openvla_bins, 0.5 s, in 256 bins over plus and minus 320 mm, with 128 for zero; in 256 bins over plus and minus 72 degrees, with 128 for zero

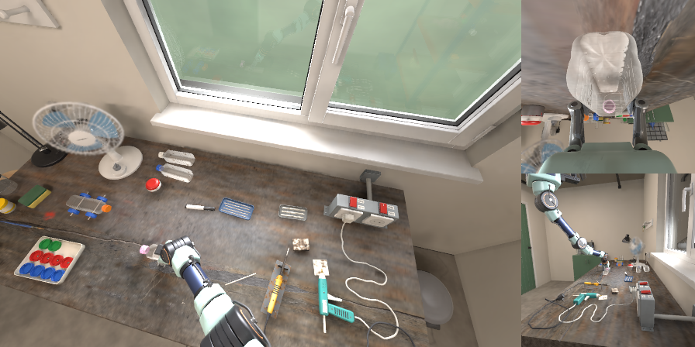R -375 315 773, -55 35 76, -20 83 -53, 51. Base. Camera 846, 0 -54 -84

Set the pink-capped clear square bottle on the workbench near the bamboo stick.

130 126 121 128 128 128 124 128 128 128
